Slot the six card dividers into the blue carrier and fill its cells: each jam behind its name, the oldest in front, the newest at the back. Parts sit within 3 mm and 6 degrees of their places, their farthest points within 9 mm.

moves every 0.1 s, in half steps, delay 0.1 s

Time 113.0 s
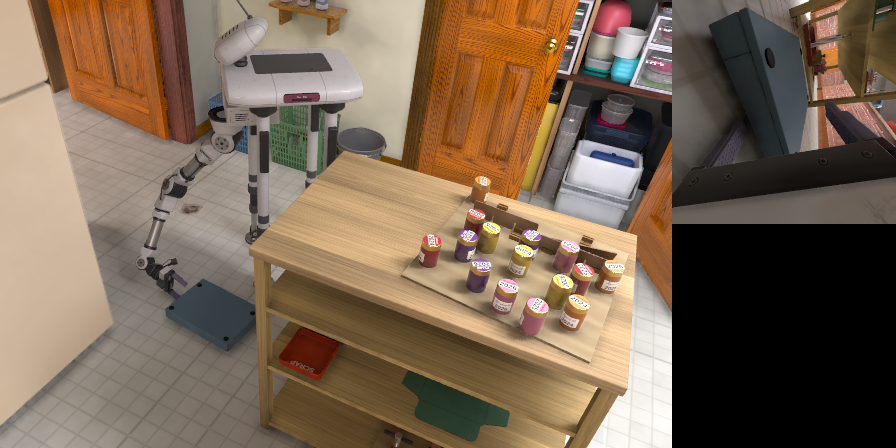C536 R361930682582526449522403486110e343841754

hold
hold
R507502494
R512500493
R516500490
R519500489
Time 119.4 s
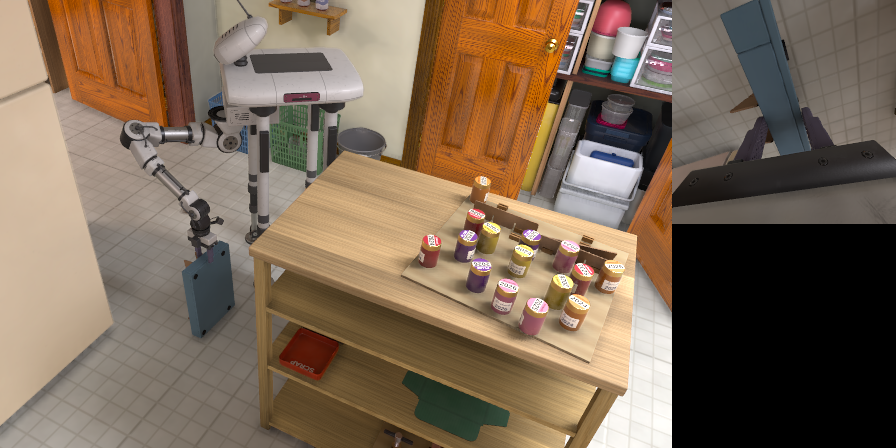C536 R393862662501600499585498448049e329755704

Re503506495
R500496500503500499500
R502500501
R502502501
R500502500500500500500
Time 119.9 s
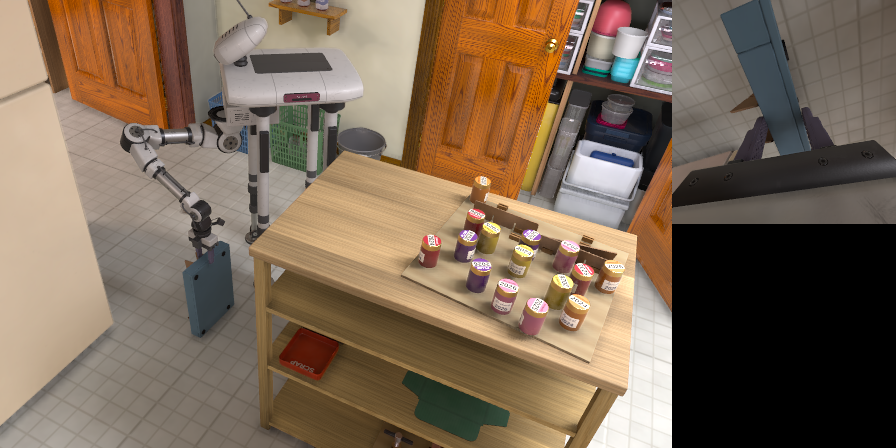C536 R393863661501600500585499447049e329756704

hold
R499502502
hold
hold
R501498503
R501502503499500502511
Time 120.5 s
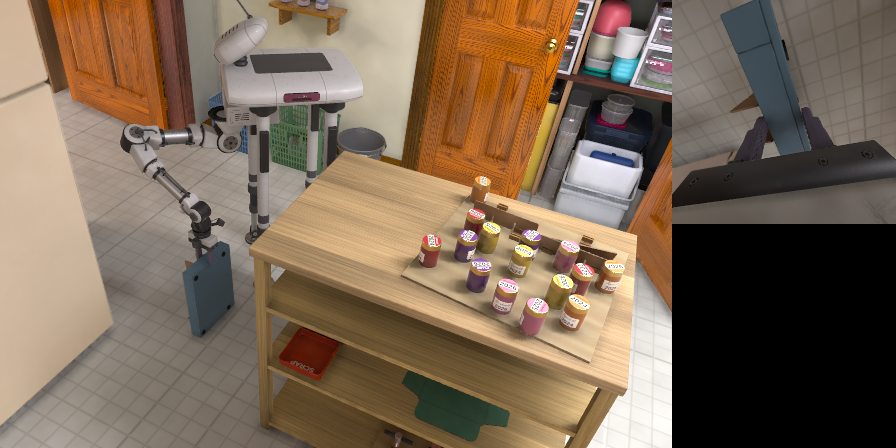C536 R393863661501600500585500447049e329756704

hold
hold
hold
hold
hold
R499498502
